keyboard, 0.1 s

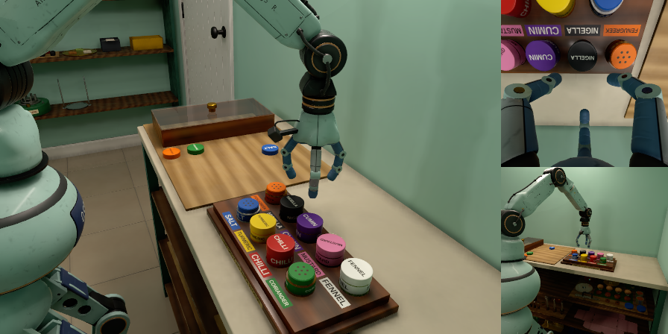R 127 385 664, 1 100 -1, 11 1 99, 78, tips 0 -47 147, 40 23 146, -41 24 146. Base. Camera 494, 0 47 88, 100 0 0

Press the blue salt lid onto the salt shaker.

> a5 w24
